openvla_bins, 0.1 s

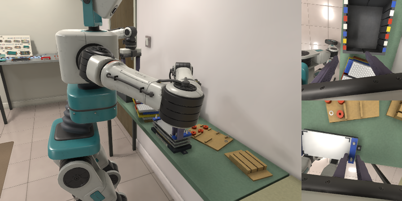R 108 136 804, -1 93 38, 45 34 -83, 26. L -125 -160 1260, -3 93 37, 77 -22 60, 91. Base. Camera 500, 2 -93 -37

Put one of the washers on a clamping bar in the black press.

128 120 125 128 128 128 53 128 128 128 128 128 128 181 128 128 128
